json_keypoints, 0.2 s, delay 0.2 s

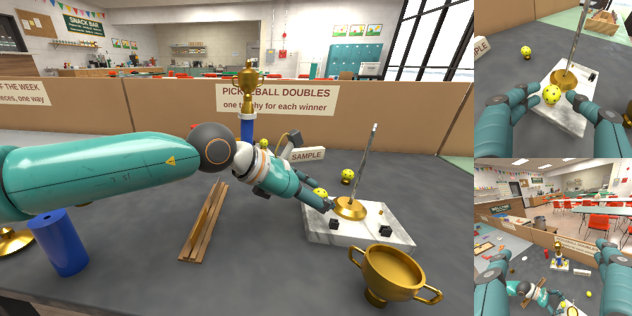R 442 -148 1299, 78 58 -23, 58 -81 -5, 126, tips 0 -75 146, 12 74 147, -12 74 147. L 523 -93 820, 35 -78 -52, -90 -44 5, 38, tips 0 28 145, 12 -27 147, -12 -27 147. Base. Head 9 26. Camera 198 14 1048, 89 14 -44, 16 -99 0
{"right": {"points": [347.7, -217.5, 1326.0, 399.0, -88.9, 1302.2, 484.3, -207.3, 1294.9], "thumb": [0.0, -74.9, 145.6], "index": [11.5, 73.6, 146.7], "middle": [-11.5, 73.6, 146.7]}, "left": {"points": [481.0, 0.3, 882.3, 496.8, -105.8, 821.1, 549.3, -80.3, 818.4], "thumb": [0.0, 28.3, 145.4], "index": [11.5, -27.1, 146.9], "middle": [-11.5, -27.4, 146.8]}, "base": [0.0, 0.0, 0.000], "head": [0.156, 0.455]}

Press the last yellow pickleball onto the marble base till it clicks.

{"right": {"points": [362.9, -241.8, 1278.0, 420.4, -123.5, 1248.7, 491.8, -223.1, 1243.4], "thumb": [0.0, -59.4, 145.1], "index": [11.5, 56.8, 146.3], "middle": [-11.5, 56.8, 146.3]}, "left": {"points": [467.4, 44.6, 912.9, 472.0, -67.4, 852.4, 548.5, -29.4, 848.4], "thumb": [0.0, 42.8, 145.4], "index": [11.5, -42.4, 146.9], "middle": [-11.5, -41.7, 146.8]}, "base": [0.0, 0.2, 0.000], "head": [0.158, 0.453]}
